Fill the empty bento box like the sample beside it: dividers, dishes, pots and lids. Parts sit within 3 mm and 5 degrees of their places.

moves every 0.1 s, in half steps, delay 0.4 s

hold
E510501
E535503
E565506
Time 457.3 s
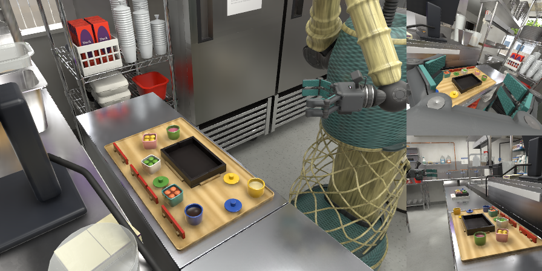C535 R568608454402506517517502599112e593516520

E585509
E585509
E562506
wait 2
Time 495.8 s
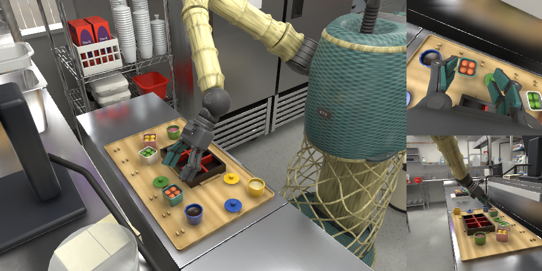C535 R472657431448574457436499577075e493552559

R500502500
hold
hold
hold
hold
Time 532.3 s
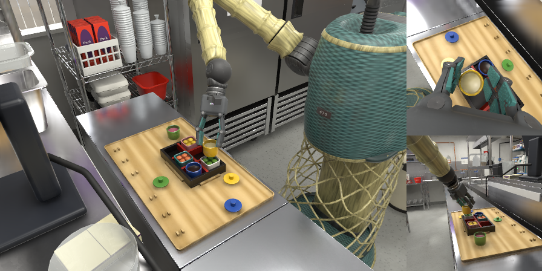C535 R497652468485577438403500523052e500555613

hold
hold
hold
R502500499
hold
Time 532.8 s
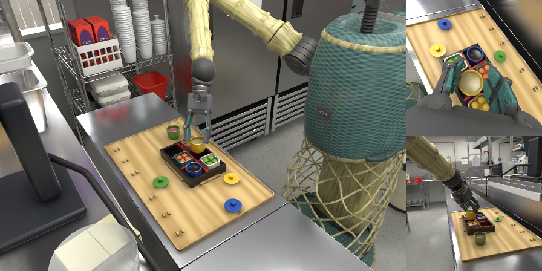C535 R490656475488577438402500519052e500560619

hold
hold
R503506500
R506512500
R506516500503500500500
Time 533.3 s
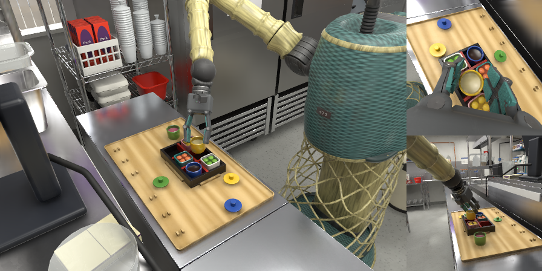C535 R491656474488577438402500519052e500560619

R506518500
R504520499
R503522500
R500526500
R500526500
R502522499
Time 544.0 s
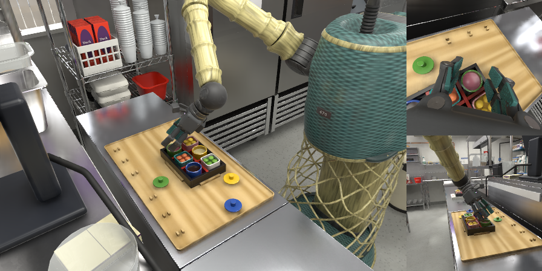C535 R472659479436576508513500599058e495549573

R594504437500464497500
R594504437500464497500
R586504443499468498500
R571508451499474498500
R550514467499482498500
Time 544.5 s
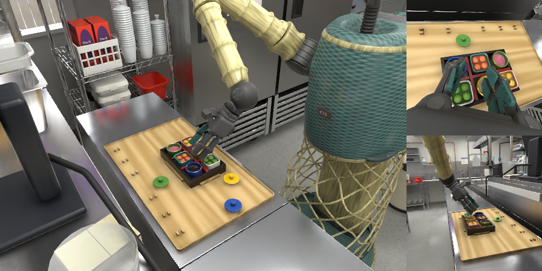C535 R496659462437577489482499598046e498545559

R530516479499488498500
R513512491
R505504496500498500500
hold
hold
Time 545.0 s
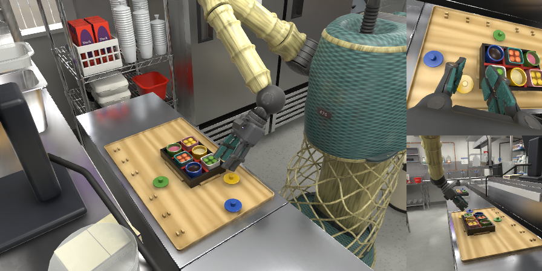C535 R515661450442577475459499591046e500545547

hold
hold
R500500500
hold
hold
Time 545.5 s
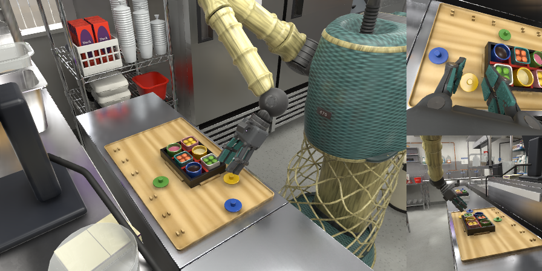C535 R516662449442577474458499591046e500545546

R499514498500500500483
R496528498
R496532498
R499530498
R502526499
R503522500
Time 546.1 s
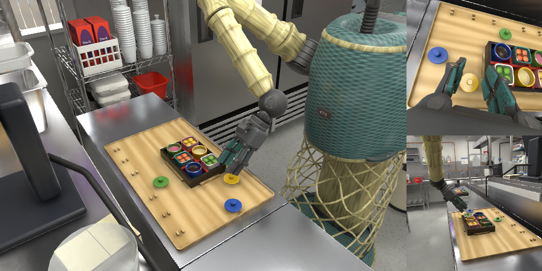C535 R516665449442577474458499591030e499547545

R500512500
R500504500
hold
R500500500500500500471
R500500500
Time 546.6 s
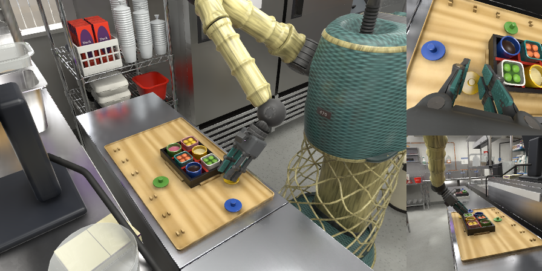C535 R515671449442577474458499591029e497551541

hold
hold
hold
hold
hold
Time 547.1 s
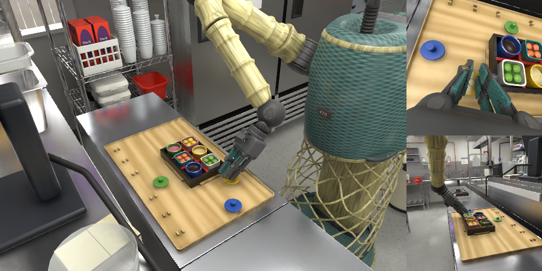C535 R515671449442577474458499591015e497551541

hold
R502478499
R500454500
R494430508500498500500
R483422520500494500500
R457442545502488499500
R433474566500480500500
R424494577499478498500
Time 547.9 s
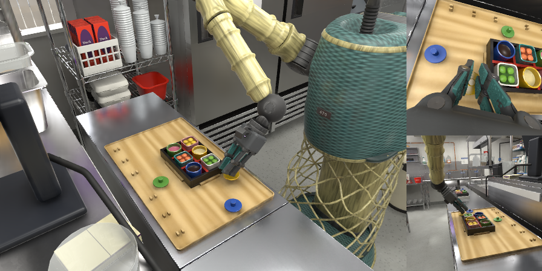C535 R515662449442577473457499590015e500546547

R424500577500478500500
R436500567501482502500
R450502552501486502500
R464506534500490500500
R476508524500492500500
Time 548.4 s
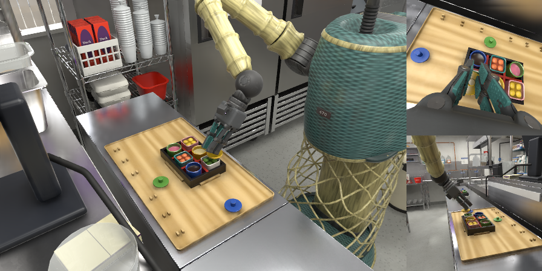C535 R499655466449578464442500582015e496549584

R488504513
hold
hold
hold
hold
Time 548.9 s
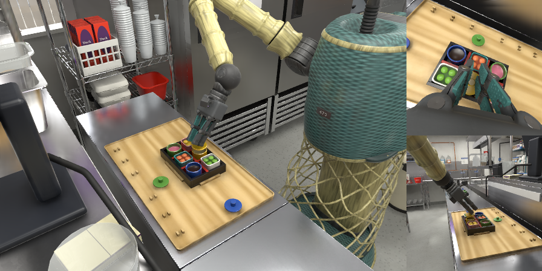C535 R490657475452578459435500576015e496555602

hold
hold
hold
hold
R502508499
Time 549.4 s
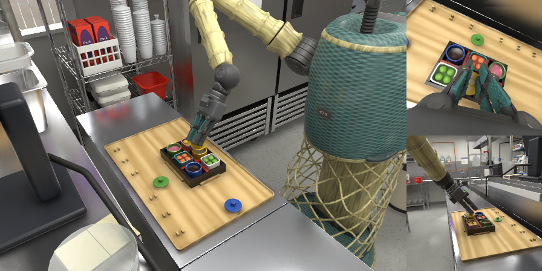C535 R490656475452578460435499576015e496555602

R503516497
R502518499
R502516499
R503514500
R500512500
R500506500
hold
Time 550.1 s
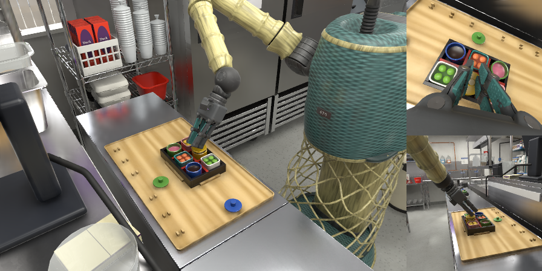C535 R490660475452578460435499576015e494557601

hold
R500502500500500500510
hold
hold
hold
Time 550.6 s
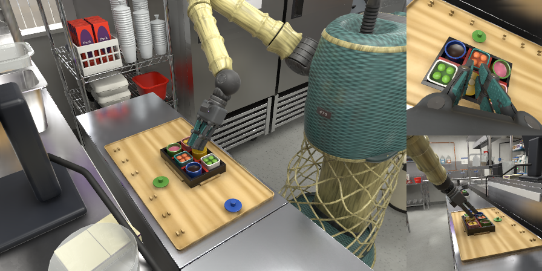C535 R490661475452578459435499576015e494558600

R502502499
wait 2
R502484499
R505466493500498500500
R515460468498494501500
R530468440498490501521
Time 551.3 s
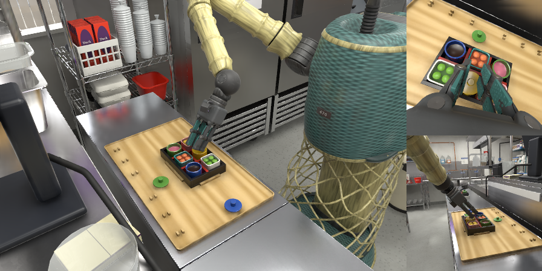C535 R490661475452578459435499576025e494558600

R538484416500486500500
R544496408500484500500
R546500407498484501500
R544500408497482503500
R546502407496482501500
